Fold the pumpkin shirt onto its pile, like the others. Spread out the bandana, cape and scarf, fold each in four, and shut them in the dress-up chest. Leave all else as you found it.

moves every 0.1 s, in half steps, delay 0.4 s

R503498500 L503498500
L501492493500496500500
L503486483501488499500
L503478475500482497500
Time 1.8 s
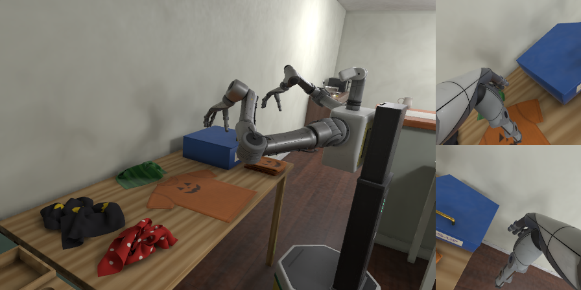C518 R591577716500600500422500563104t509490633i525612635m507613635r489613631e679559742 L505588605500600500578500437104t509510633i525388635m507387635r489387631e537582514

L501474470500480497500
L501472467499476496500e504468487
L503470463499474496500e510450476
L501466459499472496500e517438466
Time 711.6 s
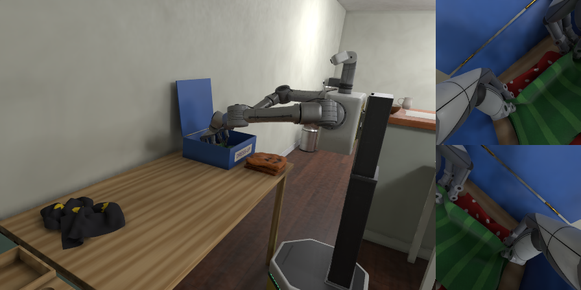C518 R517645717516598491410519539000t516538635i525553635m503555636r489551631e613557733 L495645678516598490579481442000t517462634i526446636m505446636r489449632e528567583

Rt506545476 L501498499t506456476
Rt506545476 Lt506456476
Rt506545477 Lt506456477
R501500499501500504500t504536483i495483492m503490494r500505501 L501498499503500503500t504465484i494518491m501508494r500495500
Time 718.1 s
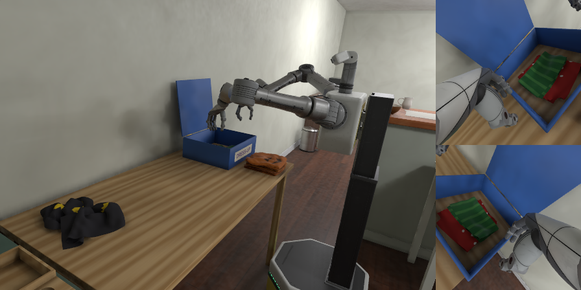C518 R551600724517599496403517520048t513519634i525583635m506583635r489583631e649520749 L506599644511599488567483427048t513481634i525417635m507417635r489416632e528534542

hold
B500501500
B500504500
B500510500
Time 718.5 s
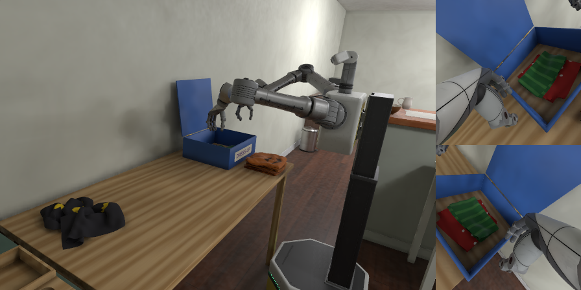C518 R551600724517599496403517520048t513519634i525583635m506583635r489583631e649520749 L505600644512598487566482427048t513481634i525417635m507417635r489416632e528534543

B500515500
B500520500
B500525500
B500531500
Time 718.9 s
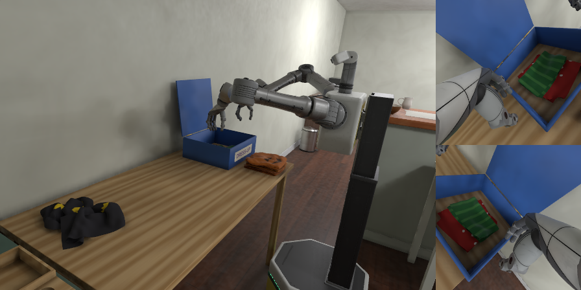C518 R551600724517599496403517520048t513519634i525583635m506583635r489583631e649520749 L505599643512598487566482427048t513481634i525417635m507417635r489416632e528534542

B500535500
B500539501
B500544501
B500549500
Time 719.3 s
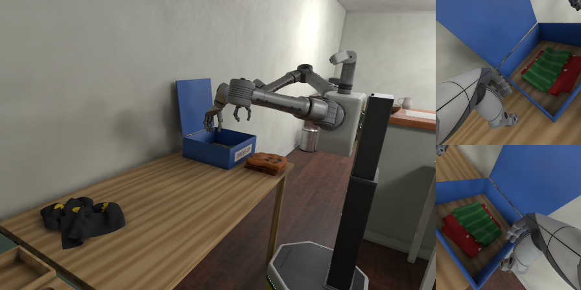C518 R546600716517599496403517520048t513519634i525583635m506583635r489583631e645520742 L501600635512598487566482427048t513481634i525417635m507417635r489416632e524534535

B500553500
B500556501
B500559501
B500563500
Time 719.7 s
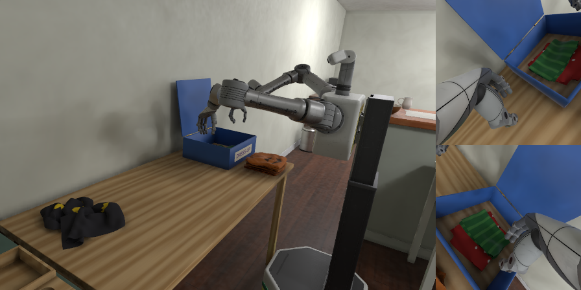C518 R538600701517599496403517520048t513519634i525583635m506583635r489583631e637520728 L492600620512598487567482428048t513481634i525417635m507417635r489416632e516534521

B500566500
B500569501
B500571501
B500573500
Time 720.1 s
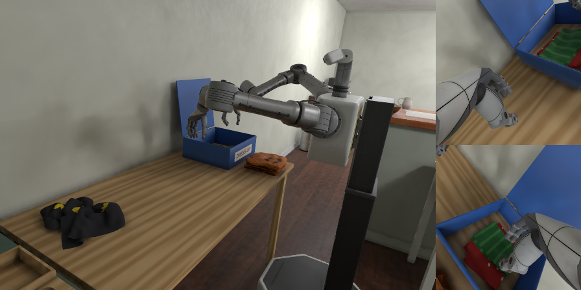C518 R525600679517599496403517519048t513519634i525583635m506583635r489583631e625520707 L480600599512598487567482428048t513481634i525417635m507417635r489416632e504534500

B499574500
B499576501
B500577501
B500577501
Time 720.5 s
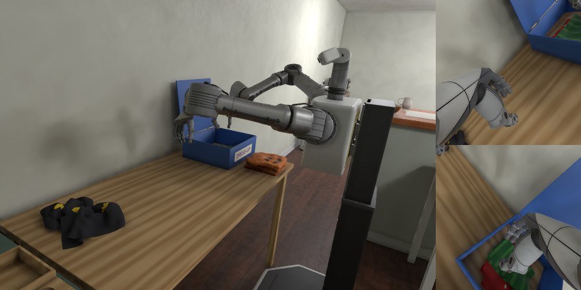C518 R511600654517599496403517519048t513519634i525583635m506583635r489583631e610520682 L465600573512598487567482428048t513481634i525417635m507417635r489416632e490534475

B500577500
B500577500
B500577501
B500577501
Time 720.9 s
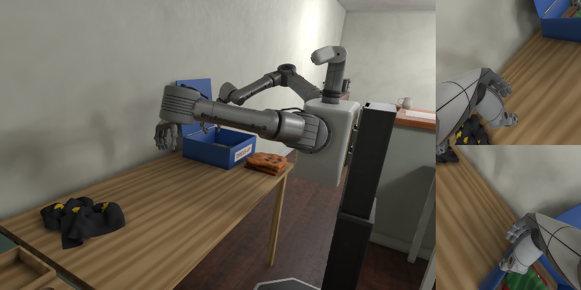C518 R495599625517599496403517519048t513519634i525583635m506583635r489583631e595520655 L450599545512598487567482428048t513481634i525417635m507417635r489416632e474534447

B500575501
B500573500
B500571500
B500569500
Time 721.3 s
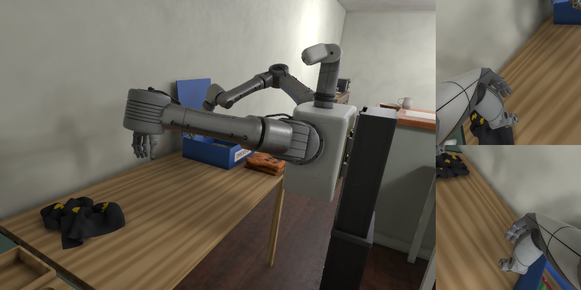C518 R478600597517599496403517519048t513519634i525583635m506583635r489583631e578520626 L433600516512598487567482428048t513481634i525417635m507417635r489416632e459534419

B500566501
B500564501
B500561501
B500557500
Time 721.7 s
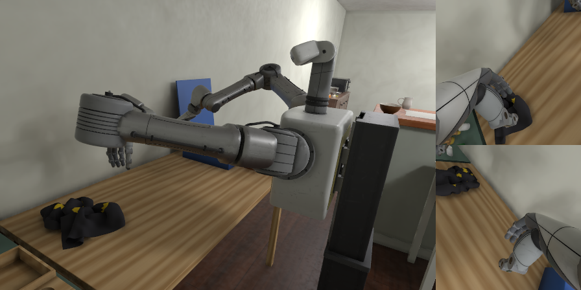C518 R463600570517598497403517519048t513519634i525583635m506583635r489583631e563520599 L418600489512598487567482428048t513481634i525417635m507417635r489416632e443534392

R504498501 B500553500
B499549500
B499545501
B500540501
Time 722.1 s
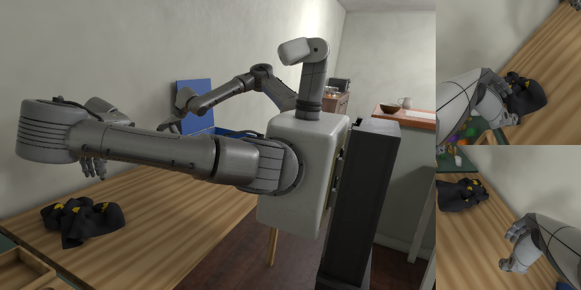C518 R450600547517598497403517519048t513519634i525583635m506583635r489583631e549520576 L405600466512598487567482428048t513481634i525417635m507417635r489416632e430534368

B500536500
B500531500
B500526500
B500521500
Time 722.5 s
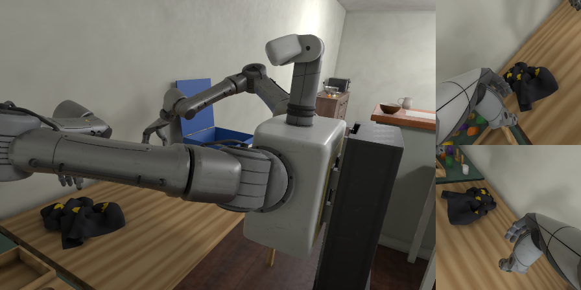C518 R440599529517599497403517519048t513519634i525583635m506583635r489583631e539520557 L395600448512598487567482428048t513481634i525417635m507417635r489416632e420534349

B500517500
B500511500
B500506500
hold
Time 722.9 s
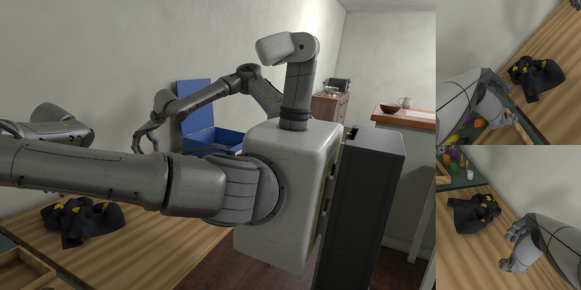C518 R434600518517598497403517519048t513519634i525583635m506583635r489583631e532520545 L389600437512598487567482428048t513481634i525417635m507417635r489416632e413534337

hold
hold
hold
hold
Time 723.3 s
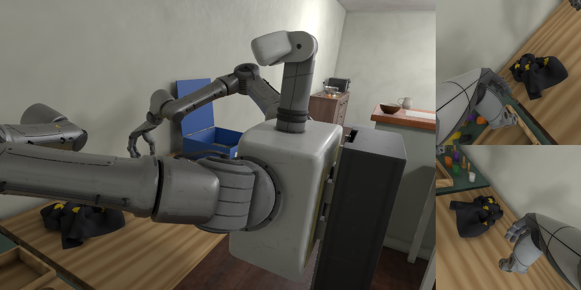C518 R432599514517598497403517519048t513519634i525583635m506583635r489583631e530520541 L387600433512598487567482428048t513481634i525417635m507417635r489416632e411534333

R497506489500500503500t500498500i500502500m500502500r500502500 L500506503503502503500t500502500i500498500m500498500r500498500
R493516482501500507500t499495500i500505500m500505500r500505500 L500516508504502504500t499505500i500495500m500495500r500495500
R487526473503502508500t499492500i500508500m500508500r500508500 L497526514509504506500t499508500i500492500m500492500r500492500
R483534466503502511500 L496534518510504507500
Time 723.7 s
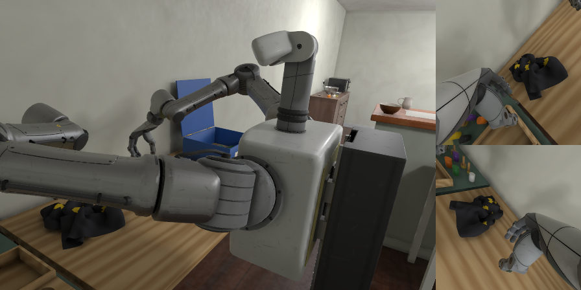C518 R432600515517599496403517519048t513519634i525583635m506583635r489583631e530520541 L387600433512598487567482428048t513481634i525417635m507417635r489416632e411534333

R479540456503502514500i500504500 L494540520513504510500
R477544455503502517500 L496544521511504511500
R476544453503502517500 L497544523514506511500
R476546456503502517500 L496544524514506511500
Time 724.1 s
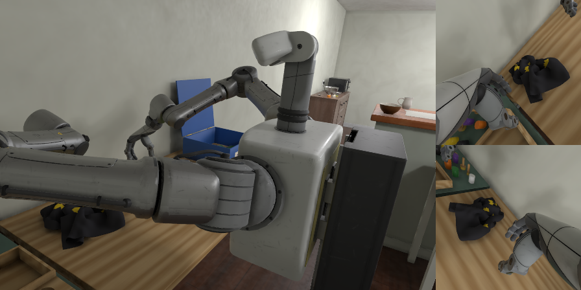C518 R430604511512599498403513520060t512513634i525589636m506589635r489590631e528523541 L386604436509599491566488426060t512487634i525411635m507411635r489410632e410537333

R476546456503502517500 L497544523514506511500
R474546455503502517500 L500546523514506511500
R474546455503502517500e463566486 L500546523514506511500
R476546453504502518500e463566483 L500546523514506511500e501564507
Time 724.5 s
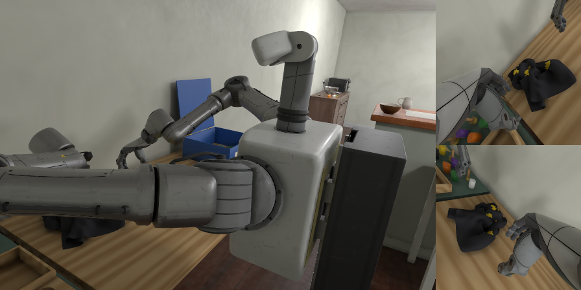C518 R424613502501600500402501521065t512511634i525591636m506591635r489592631e522532541 L385613441501600500564499423064t512489634i525409635m507409635r489408632e409545334

R474546455506502520500 L502544521514506511500e504564504
R470542451504502521500 L503540523517506511500e508568500
R470546451504500521500 L506548523517506511500e511578500
R469544452504500521500 L504546521518506513500e514578503
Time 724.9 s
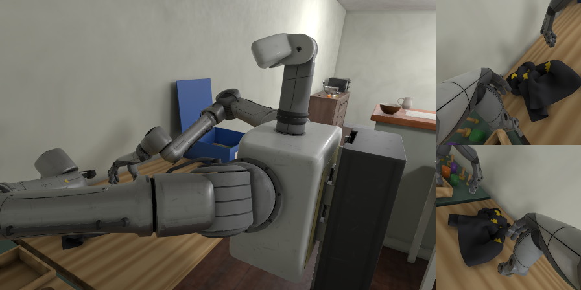C518 R418623493489599503403489523065t512511634i525591636m506591635r489592631e515546540 L384623447493599509560511421064t512489634i525409635m507409635r489408632e409558334

R473548459506502523500 L503548520518506513500e520586500
R479550468504502521500 L503550517517506511500
R486552480504500516500 L503554514513504507500
R490550490503500511500 L501550510509502506500
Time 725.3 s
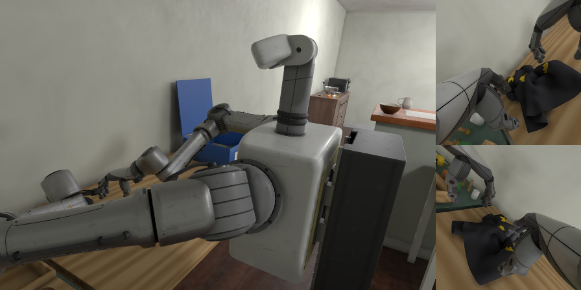C518 R410632483475597506406474523065t512511634i525591636m506591635r489592631e507561535 L384632452486597520555525420064t512489634i525409635m507409635r489408632e410571334

R494544494501500507500 L499544507507500504500
R496534499500500506500e499530487 L499534504
R500518500 L501518501
L501504501501500501500
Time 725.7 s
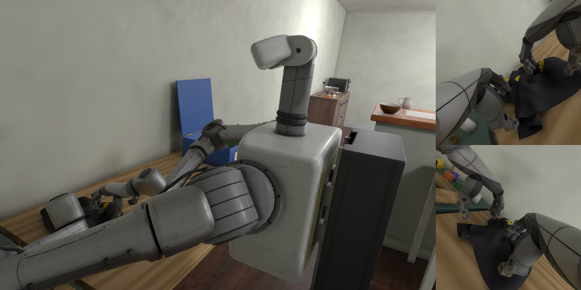C518 R405643477464593510410462523065t512511634i525591636m506591635r489592631e503576529 L383643456481593530550536421064t512489634i525409635m507409635r489408632e415588334

hold
L501498499
hold
R500500500 L501500499
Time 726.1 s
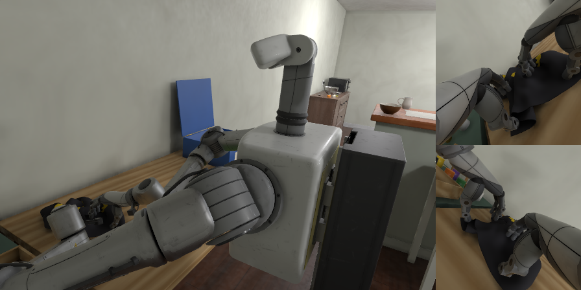C518 R404649476461591510411459522065t512511634i525591636m506591635r489592631e503583527 L383649457480592533550539422064t512489634i525409635m507409635r489408632e418596335

R500502500 L503500500
R503504500 L503502500
R503504500 L503504500
R501502501 L501504501500498500500
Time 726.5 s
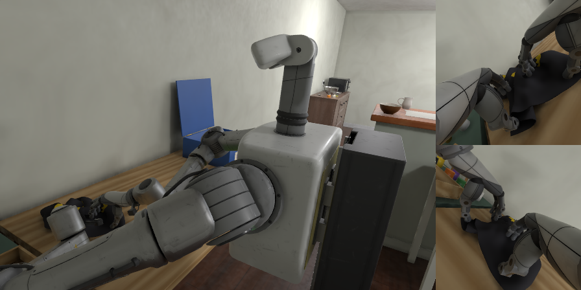C518 R404649476461591510411459523065t512511634i525591636m506591635r489592631e504583527 L383649457479592533549539422064t512489634i525409635m507409635r489408632e419597335

R501502501 L501502501
Rt500499500
Lt500501500
hold
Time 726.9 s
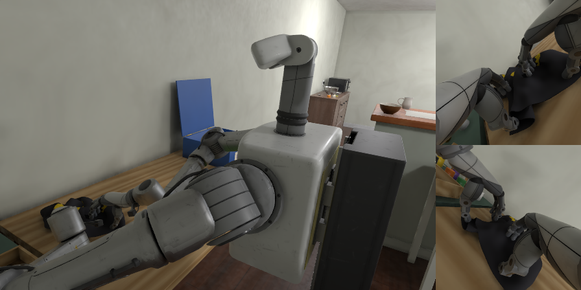C518 R404650476461591510411460523064t512511634i525591636m506591635r489592631e504584527 L383650457479592533549539422064t512489634i525409635m507409635r489408632e419598335

Rt500498500 L503502500
R501502501 L503502500501500501500
R506502506501500501500 L503502500t500502500
R511502508 L504502499
R518502513t500497501 L507502499
R521500515500502503500 L510502499501498501500
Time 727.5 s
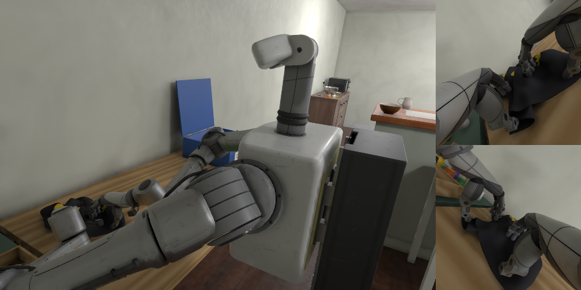C518 R404650476461592510411460523064t512511634i525591636m506591635r489592631e504584527 L383650457479592533550539423064t512489634i525409635m507409635r489408632e419598335

R524500518 L511500497
R528502520t499495500e521498515 L513500496501498501500t499503500
R531502520501500501500t499495500e523496517 L514500497t499504500
R530502518t499494499e524500515 L516500499501498501500
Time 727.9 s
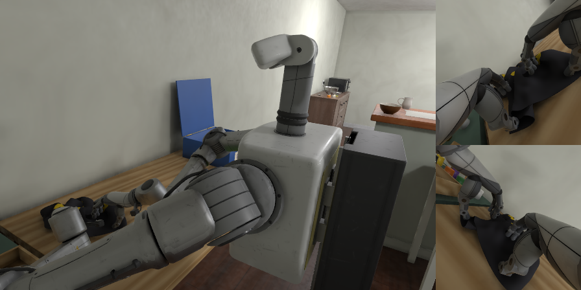C518 R406650478461591510411459523062t512513634i525591636m506591635r489592631e505584528 L383650457478592533550539423063t512488634i525409635m507409635r489408632e419598335

R530502518e524500515 L514500497
R530502518500500503500t499494499e526504514 L516502496501498501500
R530502518500502503500t499494500e526502514 L518502496t499504500
R530502518 L520502497503498500500
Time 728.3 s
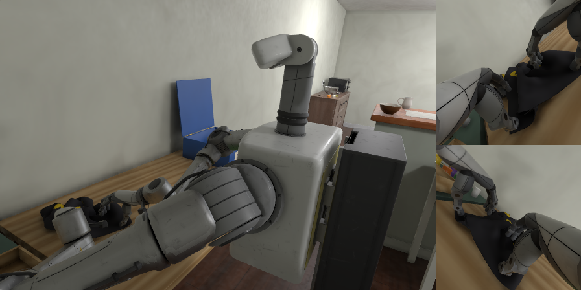C518 R412650482460591511412458523063t512512635i525591636m506591635r489592631e510584531 L386650456477592533551540424064t512489634i525409635m507409635r489408632e420600334

R530502518t499494500 L520502497
R531504517 L521502498500498500500e501506501
R531504517 L524502498500496500500e501504501
R531504517 L524502498e504510501
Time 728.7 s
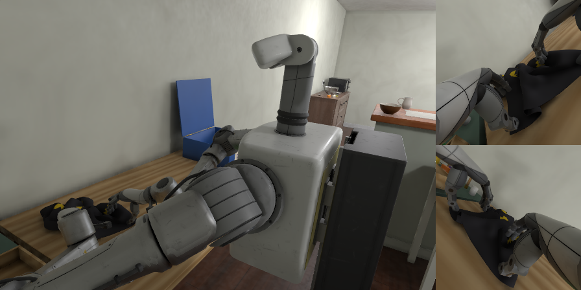C518 R417650486459590511413457524065t512511634i525591636m506591635r489592631e515583535 L388650455476591533551541425064t512489634i525409635m507409635r489408632e421601332

R533502518500502500500 L527502498500498500500
R533504515t499494500 L527502498500498500500
R533504515 L528502500500496500500
R531504514t499493500e523492511 L530502501
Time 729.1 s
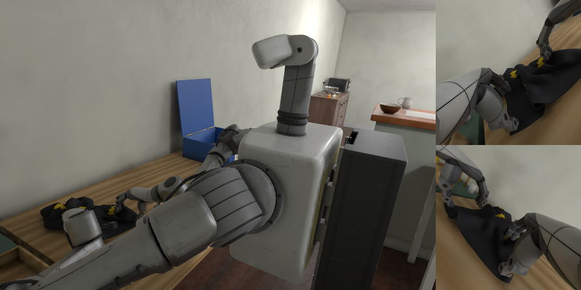C518 R423650489459590511413457524064t512511634i525591636m506591635r489592631e521583538 L392650455476591533553541426065t512490634i525409635m507409635r489408632e422602332

R531504514 L530502501500498500500
R533504513 L530504498500496500500
R533504513501502499500 L530504498
R533504510 L533504498499496499500
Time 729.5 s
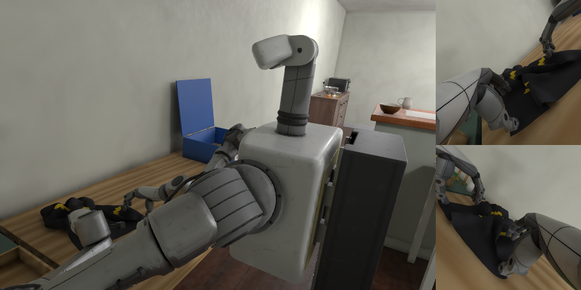C518 R429650493459590511413457525064t512511634i525591636m506591635r489592631e527582541 L398650455475591533555541427065t512490634i525409635m507409635r489408632e423605332

R533504510 L534504500
R533504510499502499500 L534504500499498499500
R533504510 L534504500499496499500t499505500e506512508
R533504507500500497500t499493500 L535504498e504510510
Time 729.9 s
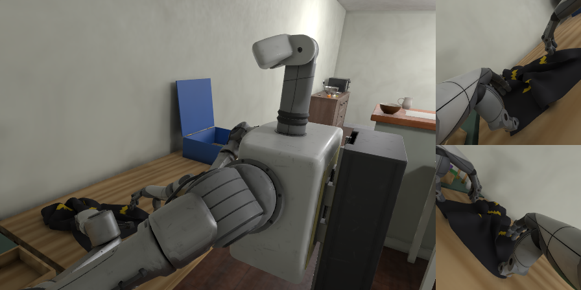C518 R436650495460591512413458526065t512511634i525591636m506591635r489592631e532581543 L403650455474591532556541428064t512489634i525409635m507409635r489408632e425607332

R531504506 L535504498499496499500
R527504504 L533504498
R523504503499502499500t499493499 L528504500
R517506503 L520504500500498500500
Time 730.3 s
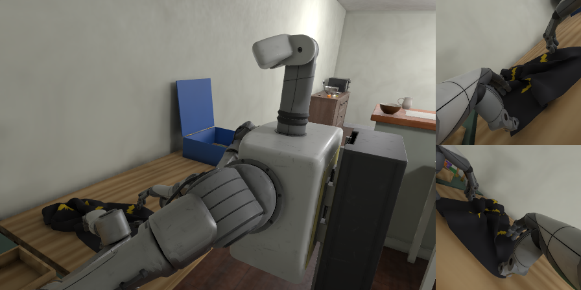C518 R442650497461591512413459527065t512511634i525591636m506591635r489592631e537580545 L410650455475592530558539429064t512489634i525409635m507409635r489408632e426609333

R510504501e501496501 L511504500
R506504500
hold
Rt499493500 Lt499505500
